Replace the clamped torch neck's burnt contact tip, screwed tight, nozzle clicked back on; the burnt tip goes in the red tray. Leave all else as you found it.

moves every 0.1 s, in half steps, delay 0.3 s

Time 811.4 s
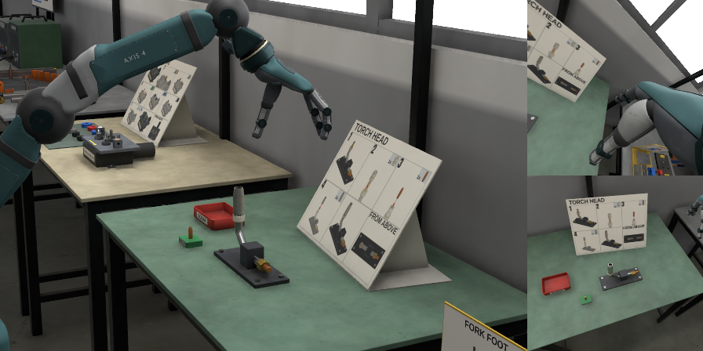C515 R513581636500600500600500510096t515488623i521606624m504606625e407572622

hold
R500494500e500494500
R500482500e500482500
R500466500e500468500
R500454500e504462501
R500446500e511464502
R500450500e506462501
R500458500e502460500
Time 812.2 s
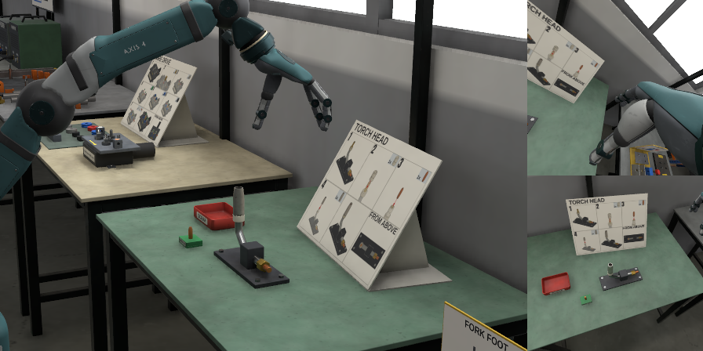C515 R513576636500600500600500510096t515488623i521606624m504606625e408569623

R500462500e498458500
R500464500e494456499
R500474500e487454498
hold
hold
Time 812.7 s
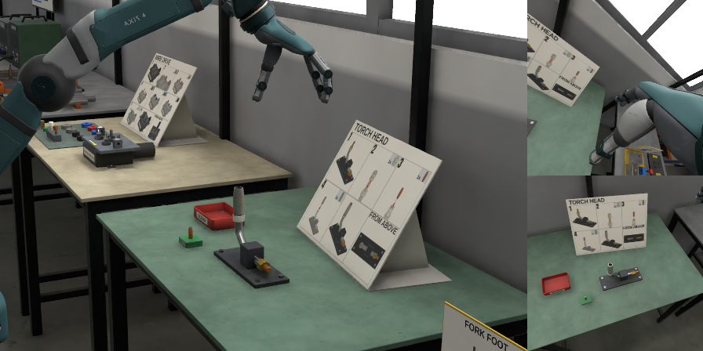C515 R513564636500600500600500510096t515488623i521606624m504606625e409558623

hold
hold
hold
R498508513500498500500t500508501i500493501m500492500
R496518529500494502500t500512501i500488501m500488500
R491530549499492504500t500513501i500486501m500488500
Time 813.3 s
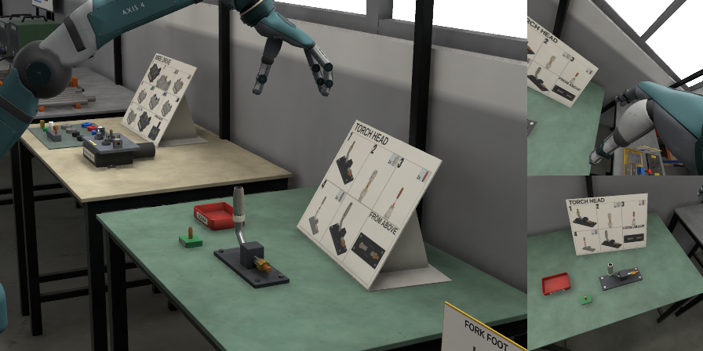C515 R513562636500600500600500510096t515488623i521606624m504606625e407552622

R488544564499488504500t500512500i500489500m500488500
R482554575499486504500t500512500i500489500m500488500
R475560580499484506500t500512500i500490500m500488500
R472562583499484504500t500506500i500494500
R472564583501484504500t501513499i500493499m500496499
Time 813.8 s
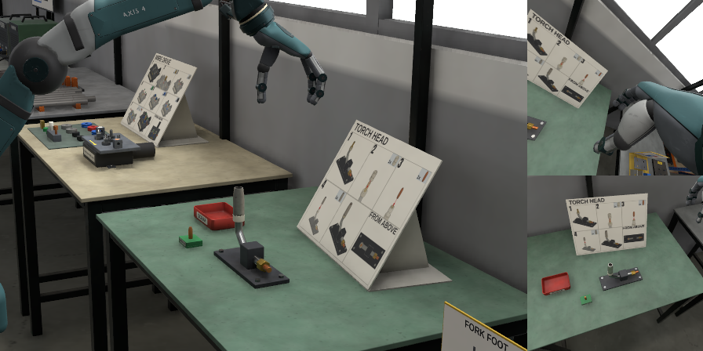C515 R512568646498600499599502516073t515503625i521590626m504592625e404550625

R472564583500484502500t500502500i500496500m500496500
R472562583500484500500t500502500i500497500m500496500
R470562586502484500500t501516497i500488498m500493499
R470560586502484498500t500501500i500499500m500499500
R470560586502484498500t499497500
